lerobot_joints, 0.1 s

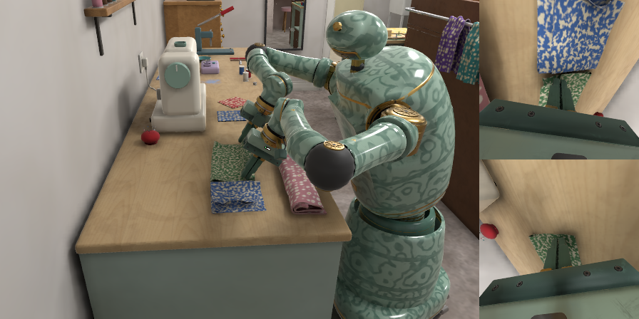R joints 127 29 -96 132 104 -112 54, 531 -85 157, 51 -2 -86, -86 7 -51, 2. L joints 121 47 -91 138 97 -103 29, 538 145 156, 50 -7 -86, 86 -7 51, 2. Torso joints 67. Base. Camera 622 1093 686, -6 -89 -46, -100 7 0
{"right_j1.pos": 127.0, "right_j2.pos": 28.8, "right_j3.pos": -95.9, "right_j4.pos": 132.0, "right_j5.pos": 103.9, "right_j6.pos": -111.7, "right_j7.pos": 54.2, "right_grip.pos": 2, "left_j1.pos": 121.5, "left_j2.pos": 46.8, "left_j3.pos": -90.8, "left_j4.pos": 137.6, "left_j5.pos": 97.2, "left_j6.pos": -103.3, "left_j7.pos": 29.4, "left_grip.pos": 2, "t1.pos": 67.3, "forward.pos": 0.0, "left.pos": 0.0, "turn_left.pos": 0.0}

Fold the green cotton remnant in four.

{"right_j1.pos": 126.9, "right_j2.pos": 28.8, "right_j3.pos": -95.9, "right_j4.pos": 132.0, "right_j5.pos": 103.8, "right_j6.pos": -111.7, "right_j7.pos": 54.2, "right_grip.pos": 0, "left_j1.pos": 121.3, "left_j2.pos": 47.0, "left_j3.pos": -90.8, "left_j4.pos": 137.9, "left_j5.pos": 96.7, "left_j6.pos": -103.1, "left_j7.pos": 29.2, "left_grip.pos": 0, "t1.pos": 67.3, "forward.pos": 0.0, "left.pos": 0.0, "turn_left.pos": 0.0}
